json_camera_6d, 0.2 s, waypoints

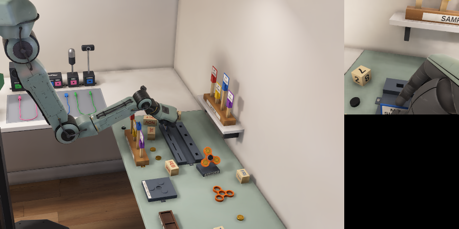R -32 35 2142, -11 50 86, 99 0 13, 1, tips 20 41 149, 22 70 151, 8 52 90, -14 48 80. Base. Camera 1945, 6 -86 -50
{"arm": {"position": [-0.032, 0.035, 2.142], "rotation": [-0.067, -0.866, 0.496, 0.992, -0.005, 0.125], "gripper": 0.001, "thumb": [0.020, 0.041, 0.149], "index": [0.022, 0.070, 0.151], "middle": [0.008, 0.052, 0.090], "ring": [-0.014, 0.048, 0.080]}, "base": [0.000, 0.000, 0.000]}

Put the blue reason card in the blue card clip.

{"arm": {"position": [-0.033, 0.040, 2.150], "rotation": [-0.066, -0.866, 0.495, 0.992, -0.005, 0.123], "gripper": 0.000, "thumb": [0.020, 0.047, 0.149], "index": [0.023, 0.064, 0.151], "middle": [0.008, 0.052, 0.089], "ring": [-0.014, 0.048, 0.080]}, "base": [0.000, 0.000, 0.000]}
